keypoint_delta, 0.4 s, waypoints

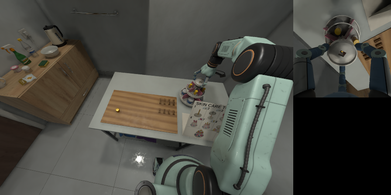R 413 549 516, 0 100 0, -95 0 -32, 73, tips 0 -44 146, 39 22 147, -39 23 146. Base. Camera 1559, 0 83 56, 100 0 0

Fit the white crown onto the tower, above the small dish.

R501512501484501493512499504t500510498i485494497m515492497
